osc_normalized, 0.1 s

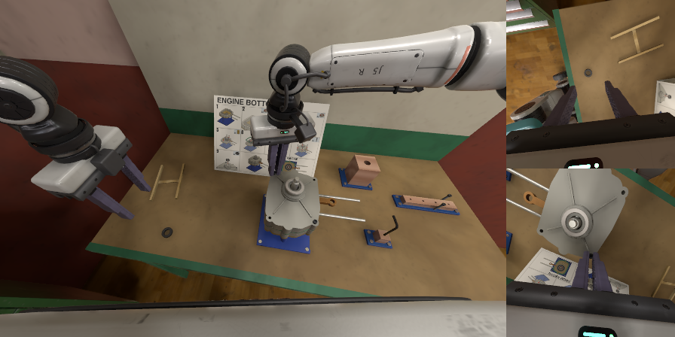R 443 -68 179, 0 0 -100, -13 99 0, 8. L 345 271 196, 0 0 -100, 98 -17 0, 62. Base. Camera 146 -2 550, 63 -1 -77, -2 -100 0

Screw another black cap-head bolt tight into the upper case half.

[-0.003, -0.003, 0.000, -0.001, -0.003, -0.360, 0.99, 0.000, 0.000, 0.000, 0.000, 0.000, 0.000, 0.03, 0.000, 0.000, 0.000]
